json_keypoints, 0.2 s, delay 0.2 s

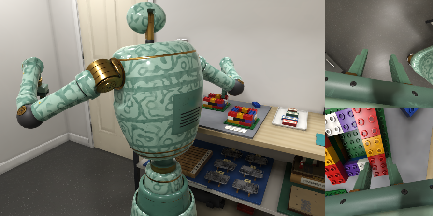R 101 -673 78, 0 0 -100, 25 -97 0, 30. L 519 357 166, 26 0 -97, -65 -74 -17, 45. Base. Camera -722 719 571, 67 -66 -35, -71 -71 -1
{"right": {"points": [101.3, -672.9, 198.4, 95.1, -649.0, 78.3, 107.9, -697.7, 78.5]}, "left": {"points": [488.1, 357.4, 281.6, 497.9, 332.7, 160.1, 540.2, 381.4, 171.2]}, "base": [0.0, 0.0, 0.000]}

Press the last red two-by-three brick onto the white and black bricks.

{"right": {"points": [101.6, -672.8, 198.0, 93.4, -641.8, 77.9, 110.1, -705.0, 78.2]}, "left": {"points": [488.1, 356.6, 282.4, 497.9, 332.0, 160.9, 540.1, 380.7, 172.1]}, "base": [0.0, -0.1, -0.001]}
